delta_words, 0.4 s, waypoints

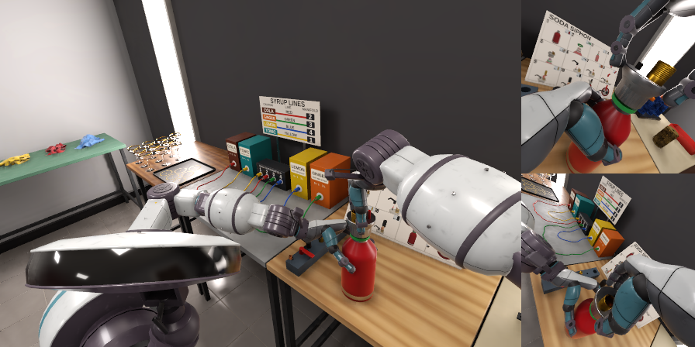R 212 453 626, 0 100 1, 19 -1 98, 78, tips 21 9 153, 30 107 155, 6 107 154. L 220 590 621, 57 49 -66, -76 0 -65, 84, tips 21 -6 153, 30 -109 155, 5 -112 155. Base. Camera 1577, -5 43 90, 99 11 0

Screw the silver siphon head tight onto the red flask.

R down 1 near 2 ccw 42 close 1t500500500i500500500m500500500 L right 0 tipaway 0 close 15t502469498i499520499m500513499 B500500500
